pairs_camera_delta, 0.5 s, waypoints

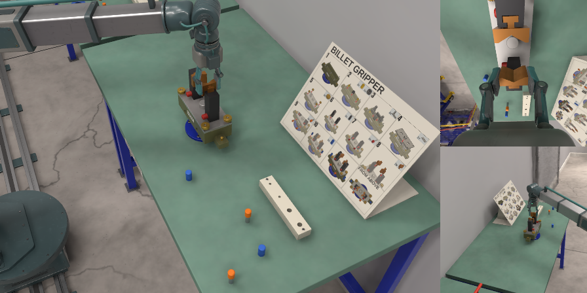R -34 -172 1306, 0 69 72, 90 -32 31, 43. Base. Camera 1027, 0 -69 -73

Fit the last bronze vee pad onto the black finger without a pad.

position x=+0 y=+9 z=+9 grip=-10 | base forward=+0 left=+1 turn_left=+0.0
